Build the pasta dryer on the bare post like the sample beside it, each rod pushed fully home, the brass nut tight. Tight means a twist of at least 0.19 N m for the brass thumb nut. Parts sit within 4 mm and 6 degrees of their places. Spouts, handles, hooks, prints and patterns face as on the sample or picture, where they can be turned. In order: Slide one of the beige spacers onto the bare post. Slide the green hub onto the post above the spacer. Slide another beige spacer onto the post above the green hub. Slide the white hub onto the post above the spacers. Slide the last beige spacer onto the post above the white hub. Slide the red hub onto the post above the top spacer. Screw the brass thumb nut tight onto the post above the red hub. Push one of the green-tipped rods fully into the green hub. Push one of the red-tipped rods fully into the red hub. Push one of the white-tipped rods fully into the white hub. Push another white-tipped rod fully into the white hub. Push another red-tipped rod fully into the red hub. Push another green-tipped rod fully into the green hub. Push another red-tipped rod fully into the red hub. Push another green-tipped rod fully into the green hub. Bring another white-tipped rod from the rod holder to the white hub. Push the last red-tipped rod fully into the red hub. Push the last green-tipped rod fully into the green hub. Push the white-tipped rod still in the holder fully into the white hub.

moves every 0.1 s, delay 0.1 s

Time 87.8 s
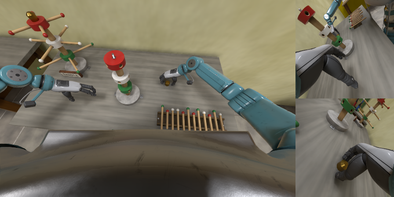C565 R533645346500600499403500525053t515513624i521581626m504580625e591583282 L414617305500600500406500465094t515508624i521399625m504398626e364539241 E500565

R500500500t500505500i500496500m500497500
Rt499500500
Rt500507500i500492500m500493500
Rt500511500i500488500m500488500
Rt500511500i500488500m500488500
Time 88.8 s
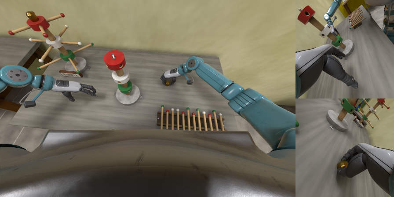C565 R533645346500600499403500525024t516527624i521565625m504566625e591583282 L414617305500600500406500465094t515508624i521399625m504398626e364539241 E500565

Rt504540481
Ri500471488m501485495
Rt501533486i505474490m501489496
Rt499526490i503479493m501492497
Rt498523492i498484494
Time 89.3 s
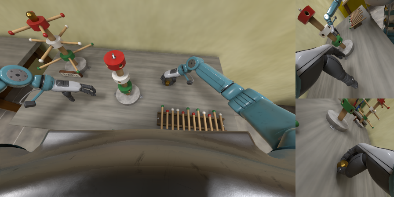C565 R533645346500600499403500525022t517528624i524564625m504566625e591583282 L414617305500600500406500465094t515508624i521399625m504398626e364539241 E500565

Rt499520494i497487496m500492498
Rt500519494i498488496m500493497
Rt500518495i499489497m500494498
R500498500t500517495
R500488500t501519494i499488496
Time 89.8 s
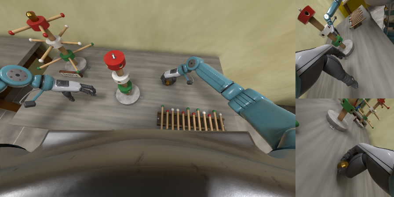C565 R533645346500600499403500525024t515527624i522564625m504566625e591583282 L414617305500600500406500465094t515508624i521399625m504398626e364539241 E500565

R498475500t501521494m501493498e510490504
R493463501500498499500t502522493i499486495m501492497
R488455501500496499500t502525491i499484494m501491496
R482451501499494499500t503529489i499482493m500489495
R479451501498493498500t503533487i498479492m500488495
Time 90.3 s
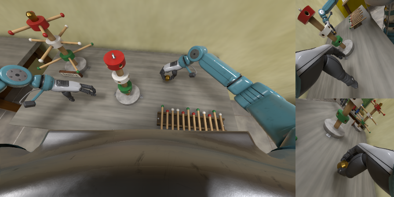C565 R529628346501600500402501522023t515527624i522564625m504566625e594578285 L414617305500600500406500465094t515508624i521399625m504398626e364539241 E500565

R477452501498493498500t504535485i498478491m500487495
R476453501498492499500m501487495
R474454500498492500500t504533487i499479492
R474454499498492500500t503531488i499480492m501488495
R473455498498491501500t503528489i499482493m501489496
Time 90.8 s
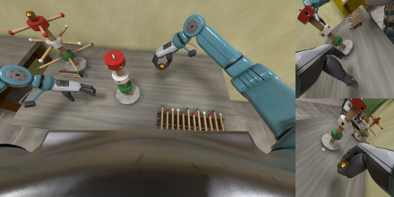C565 R516603346503600496400504507022t515528624i522564625m504566625e586568296 L414617305500600500406500465094t515508624i521399625m504398626e364539241 E500565

R473455498498491502500t503527490i498483494m501490496
R472456497497491504500t502525491i498484494
R471457495497490505500t502524492i499485495m500491497
R470458493498490505500
R469459491498490504500t502523492i499485495
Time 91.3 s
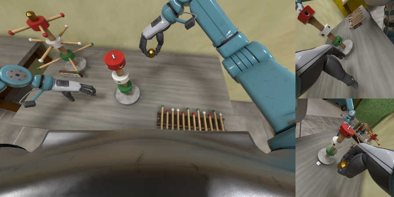C565 R501579343499600492401498489023t515527624i522564625m504566625e573557305 L414617305500600500406500465094t515508624i521399625m504398626e364539241 E500565

R467462488499489503500t502523493i498486495e471475509
R464466484500488502500e470476506
R462471479502487501500t503524492i499484495e468479504
R461476475504486500500e470478502
R461482473505486499500e475473500
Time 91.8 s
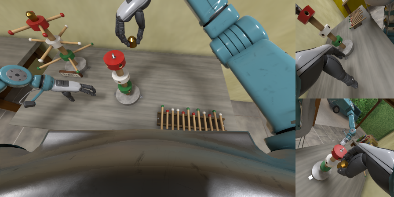C565 R482560334497600492406494467023t515527624i521564625m504566625e556544309 L414617305500600500406500465094t515508624i521399625m504398626e364539241 E500565

R463488473505487499500t502525491i499484494m501490496e478471499
R471495478504490499500e483477498
R481500485503493499500e489486498
R491502493e495494499
Rt502527491i499483494
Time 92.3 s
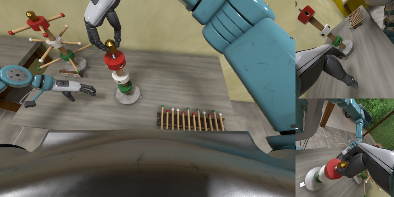C565 R467557323500600499414500450023t515527624i521564625m504566625e546532308 L414617305500600500406500465094t515508624i521399625m504398626e364539241 E500565

hold
hold
R500499500
Rt502525491i499484494
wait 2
R500504499500500501500
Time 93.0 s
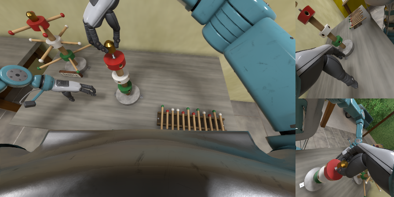C565 R467557323500600499413500450023t515527624i522564625m504566625e545532308 L414617305500600500406500465094t515508624i521399625m504398626e364539241 E500565

R500509499500500502500e508504501
R501511499e507501502
R501508500e505500501
R500504500e502500500
hold
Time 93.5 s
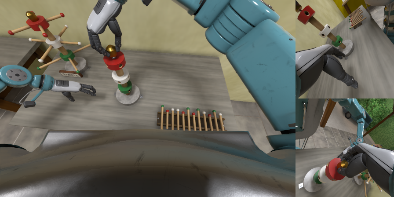C565 R467561323498600499414498450023t515527624i522564625m504566625e548533308 L414617305500600500406500465094t515508624i521399625m504398626e364539241 E500565

R500500500
hold
R500500500
R500502500
R500504500e503498500
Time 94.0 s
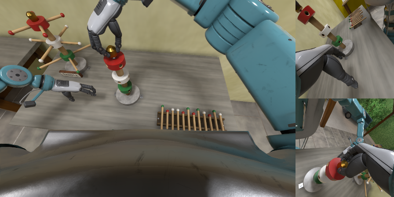C565 R467562323498600499414498450023t515527624i522564625m504566625e548533308 L414617305500600500406500465094t515508624i521399625m504398626e364539241 E500565

R500504500e504496500
R500503500500501500500e504497500
R500502499500506500500e508498501
R500500500500514500500
R500500500500523500500
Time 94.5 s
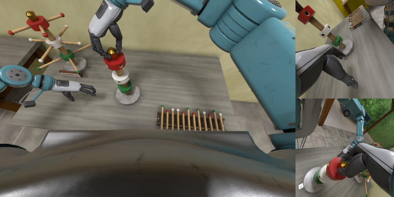C565 R467564323498600499410498456023t515527624i522564625m504566625e550532309 L414617305500600500406500465094t515508624i521399625m504398626e364539241 E500565

R499500500500530500500
R499500501500536500500
R499500501500539500500e520478498
R499500501500541500500
R499500502500540500500t503526491e502483498
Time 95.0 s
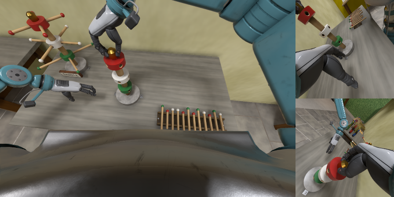C565 R466564323499600501401499516023t515527624i522564625m504566625e561526309 L414617305500600500406500465094t515508624i521399625m504398626e364539241 E500565

R499500502500534501500
R500500502500527501500
R500500502500519500500
R500500501499512500500
R500500501499506500500
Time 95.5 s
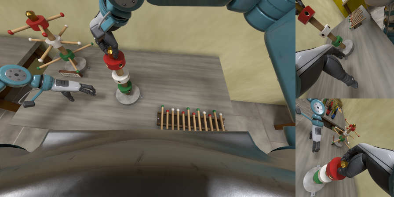C565 R466563323499600502421498561023t516527624i522564625m504566625e560519308 L414616305500600500406500465094t515508624i521399625m504398626e364538241 E500565

R500500501500502500500
hold
hold
hold
R501500501500480500500t501514496i499492497m500495498
R501500500499461500500t499500500i500499500m500499500
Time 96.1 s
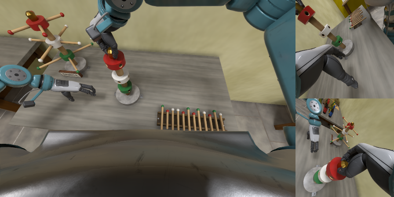C565 R466563323499600501423498564023t516527624i522564625m504566625e559518308 L414616305500600500406500465094t515508624i521399625m504398626e364538241 E500565

R502500500499454500500t500499500i500501500m500501500
R502500500500453500500t499498500i500501500m500502500
R502501500500452500500t499498500i500501500m500502500e485520501
R501501500500452501500t499497500i500501500m500503500
R501500499499452501500t499493500i500508500m500508500e466503497
